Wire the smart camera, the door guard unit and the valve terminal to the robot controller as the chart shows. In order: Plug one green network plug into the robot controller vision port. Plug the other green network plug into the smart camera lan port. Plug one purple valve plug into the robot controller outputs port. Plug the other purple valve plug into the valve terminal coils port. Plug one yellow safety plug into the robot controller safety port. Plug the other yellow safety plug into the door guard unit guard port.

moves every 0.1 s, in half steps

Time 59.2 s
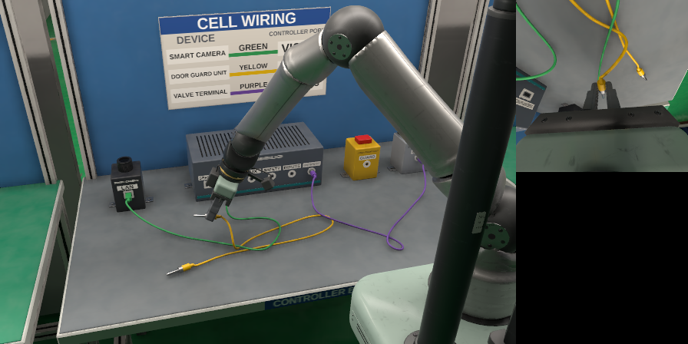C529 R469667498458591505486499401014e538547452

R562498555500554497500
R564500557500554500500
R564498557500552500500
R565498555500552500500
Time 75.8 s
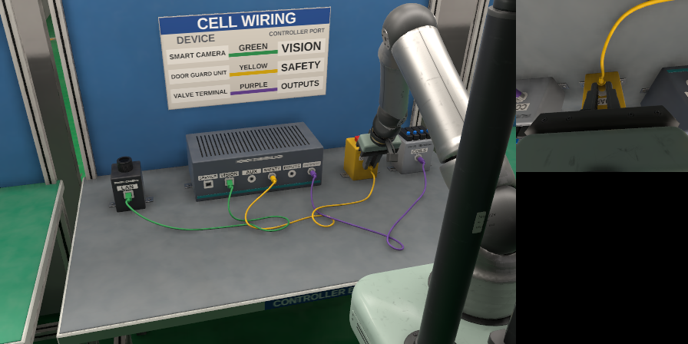C529 R579674571490591541403500477014e570554487

hold
R499498496500500500514
hold
hold
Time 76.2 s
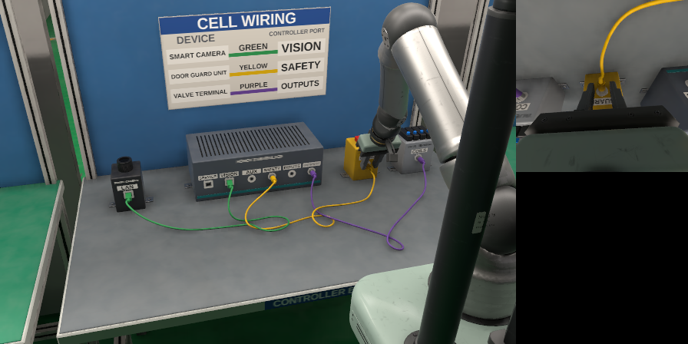C529 R579674570491591541403501477028e570554487

hold
R500502500
hold
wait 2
R501490494
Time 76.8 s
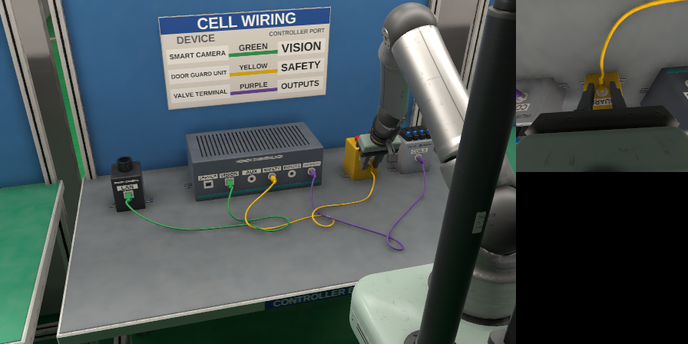C529 R579674570491591541403500477028e570554487

R503478487
R507462471e499468470
R512446454500500500540e502452452
R515432436500500500540e510438433
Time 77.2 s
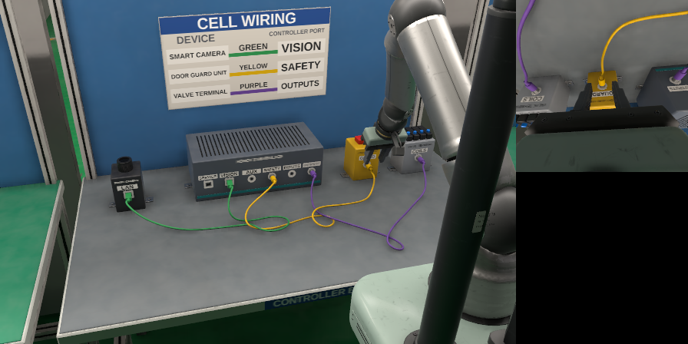C529 R580666564491591541403500477037e571546480

R518426424500500500534e516432418
R520428422e518436414
R519436428
R514456447
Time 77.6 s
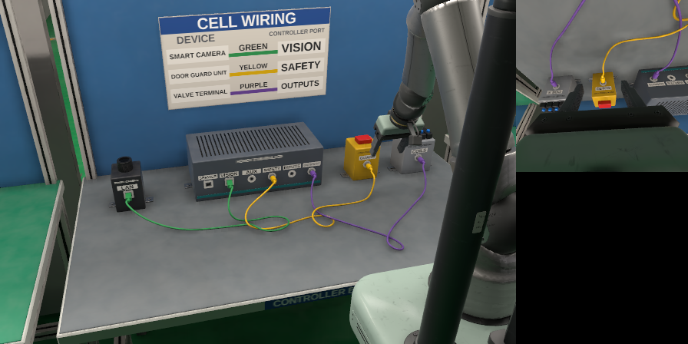C529 R585649546490590542403500477071e575532461

R509474467
R503488485
hold
hold
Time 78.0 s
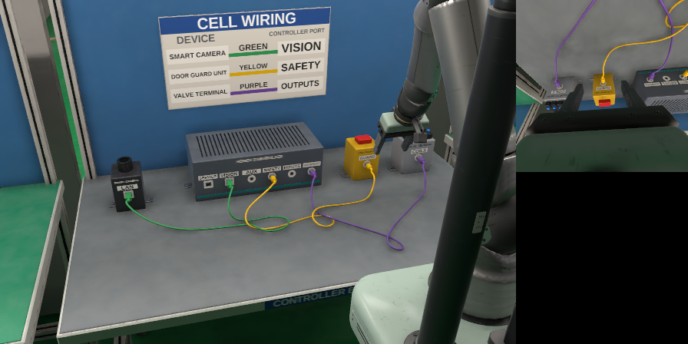C529 R585646543490590542403500477071e577529456

hold
hold
hold
hold
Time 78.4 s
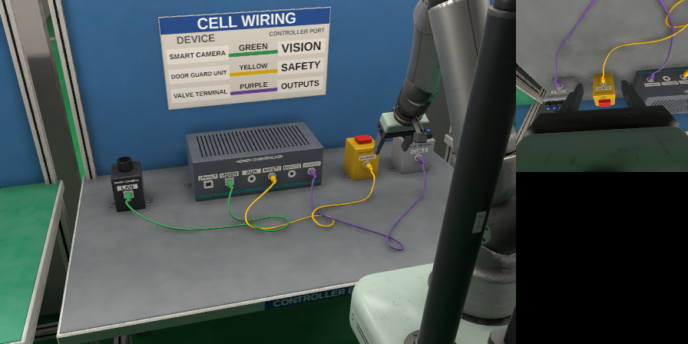C529 R585646543491591541403500477071e576529456

hold
hold
hold
hold
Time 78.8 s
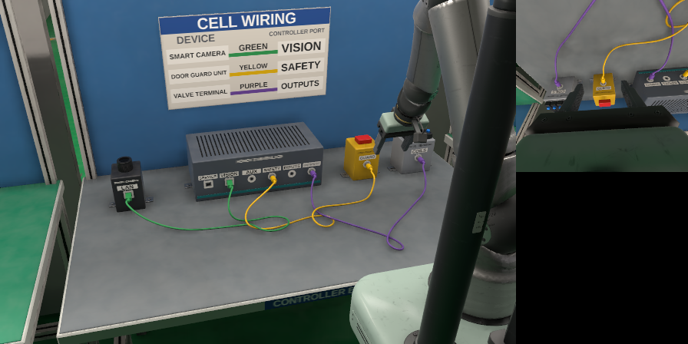C529 R585646543491591541403500477071e576529456

done
